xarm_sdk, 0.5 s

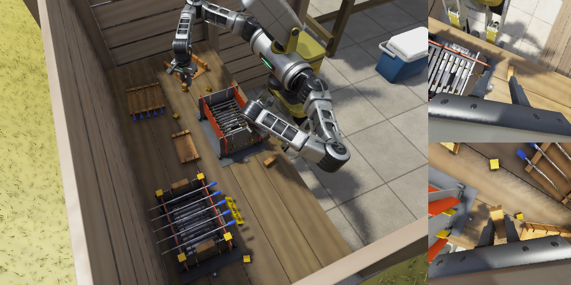R 404 -215 138, 1 0 -100, 61 -79 0, 21. L 259 233 184, -38 -8 -92, -13 99 -3, 42. Base. Camera 688 748 1096, -22 -51 -83, -90 44 -4
right.set_servo_cartesian([403.7, -215.0, 138.4, 179.7, -0.4, 37.9])
right.set_gripper_position(160)
left.set_servo_cartesian([259.0, 232.8, 184.4, -177.9, -23.0, -173.1])
left.set_gripper_position(321)
base.move(0.0, 0.0, 0.0)

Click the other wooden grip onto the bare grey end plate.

right.set_servo_cartesian([349.6, -139.6, 182.6, 180.2, -0.4, 15.8])
right.set_gripper_position(4)
left.set_servo_cartesian([238.6, 281.6, 82.4, -179.7, -31.7, -168.9])
